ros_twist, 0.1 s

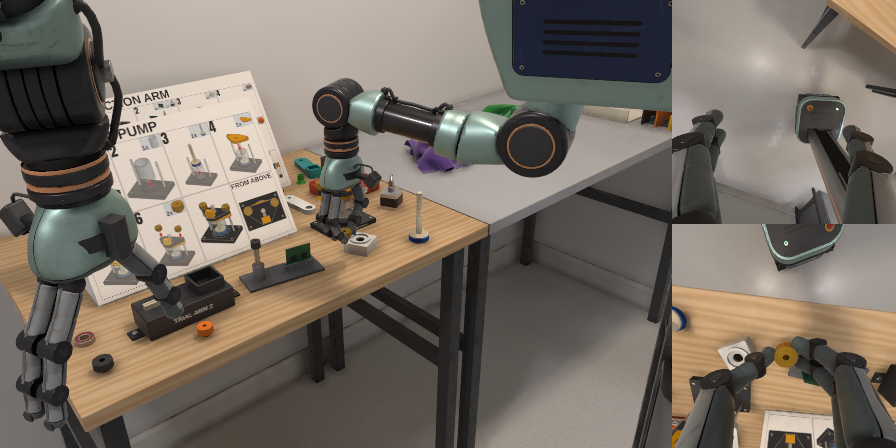R 450 -231 86, -1 0 -100, 27 96 0, 17, tips 0 -17 146, 12 16 146, -12 17 147. L 376 357 265, 0 0 -100, 0 -100 0, 126, tips 0 75 145, 12 -74 147, -12 -74 147. Base. Camera 4 639 586, 42 -79 -45, -89 -45 -5

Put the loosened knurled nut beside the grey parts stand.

right_twist: {linear: {x: 0.002, y: 0.009, z: -0.160}, angular: {x: -0.08, y: 0.01, z: -0.24}}
right_gripper: {position: 0.002}
right_thumb: {thumb_x: 0.000, thumb_y: 0.010, thumb_z: 0.000}
right_index: {index_x: 0.000, index_y: -0.018, index_z: -0.007}
right_middle: {middle_x: 0.000, middle_y: -0.010, middle_z: 0.000}
left_twist: {linear: {x: 0.000, y: 0.000, z: 0.000}, angular: {x: 0.00, y: 0.00, z: 0.00}}
left_gripper: {position: 0.126}
left_thumb: {thumb_x: 0.000, thumb_y: 0.000, thumb_z: 0.000}
left_index: {index_x: 0.000, index_y: 0.000, index_z: 0.000}
left_middle: {middle_x: 0.000, middle_y: 0.000, middle_z: 0.000}
cmd_vel: {linear: {x: 0.000, y: 0.000}, angular: {z: 0.00}}
